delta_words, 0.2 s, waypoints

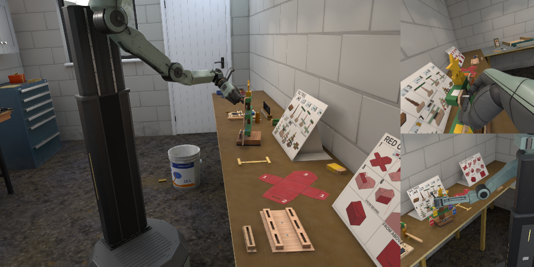R 233 374 1647, 73 66 -17, -23 -1 -97, 21, tips 20 29 148, 20 84 150, 8 54 76, -13 51 68. Base. Camera 601, -2 32 95, 100 6 0

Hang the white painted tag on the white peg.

R up 1 away 1 ccw 1 open 2t500499500i500501500m500500500r500499500 B499500500
